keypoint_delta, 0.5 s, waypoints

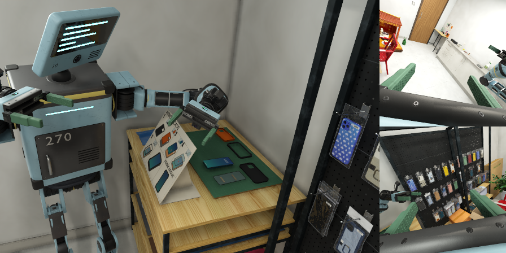R -318 317 665, 97 7 -25, -25 3 -97, 110. L 21 418 793, -44 16 -88, -87 -31 38, 110. Base. Camera 884, 3 45 89, 100 -6 0

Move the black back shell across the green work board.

R500500500 L576612618605479416610516534
